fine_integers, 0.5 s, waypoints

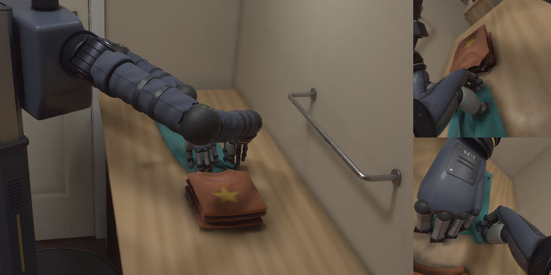R 457 -346 23, 1 2 -100, 53 85 2, 0, tips 13 57 117, 22 51 124, 3 58 127, -13 48 122, -28 51 109. L 354 -303 18, 0 -2 -100, 17 99 -2, 33, tips 15 -22 125, 21 -70 125, 4 -70 125, -12 -71 122, -28 -73 109. Camera -617 -1355 864, 62 64 -46, 75 -66 7
45682,-34602,2291,8679,30143,293,0,1300,5743,11683,2238,5142,12407,254,5837,12714,-1276,4832,12190,-2805,5104,10949,35421,-30306,1811,-2621,-31292,336,3303,1468,-2237,12456,2100,-7041,12528,361,-7041,12509,-1249,-7084,12168,-2751,-7294,10928

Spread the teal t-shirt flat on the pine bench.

45704,-34605,2262,8682,30148,298,0,2020,7870,10183,1970,3294,11430,470,4108,11807,-1276,4826,12191,-2799,5100,10949,35624,-29688,1499,-2604,-31277,327,1523,1450,-3208,12474,2100,-6109,12538,437,-6104,12506,-1249,-6079,12171,-2762,-6289,10930
